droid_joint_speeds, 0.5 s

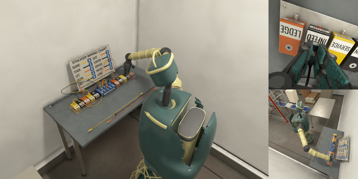R joints 111 56 36 66 -65 -52 8, 844 -708 926, 20 -5 -98, 16 99 -2, 14. Torso joints 724. Base. Camera -263 829 2212, 42 -65 -63, -83 -55 1

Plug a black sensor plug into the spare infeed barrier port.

[0.04, 0.01, -0.01, 0.03, -0.01, -0.01, 0.01, 0.79, 0.000, 0.000, 0.000, 0.000]
